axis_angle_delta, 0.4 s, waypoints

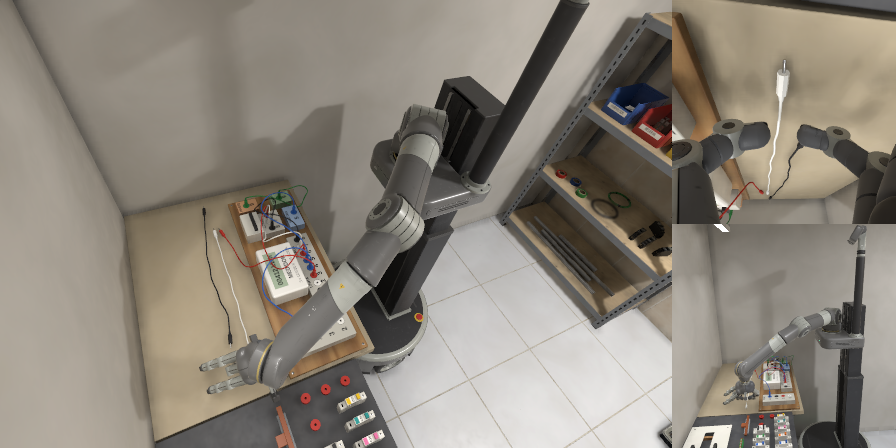R 667 288 904, 7 -42 -91, 100 6 5, 25, tips 0 -25 158, 30 124 158, 0 23 160, -30 125 157. Base. Camera 715 671 1952, -34 -55 -76, -90 41 11

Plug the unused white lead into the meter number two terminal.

position: 0.0 -0.8 -3.8; rotation: -0.01 0.00 -1.00 1.5; gripper: 2.5; thumb: 0.0 0.0 0.0; index: 0.0 0.2 -0.1; middle: 0.0 0.0 0.0; ring: 0.0 0.0 0.0
base: 0.0 0.0 0.0
